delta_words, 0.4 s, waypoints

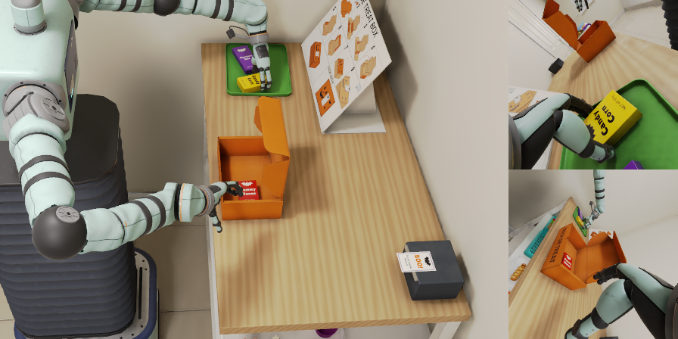R 11 1179 958, 43 90 4, 37 -22 90, 81, tips 12 -10 103, 18 89 104, 4 90 106. L 96 1310 1583, 0 100 0, -39 0 92, 55, tips 13 -5 105, 18 -73 106, 3 -72 105. Base. Camera 2190, 4 73 68, 100 -6 0

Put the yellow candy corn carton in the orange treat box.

R right 0t500500501i500500500m500500500 L right 0 close 16t500495500i500503500m500503500
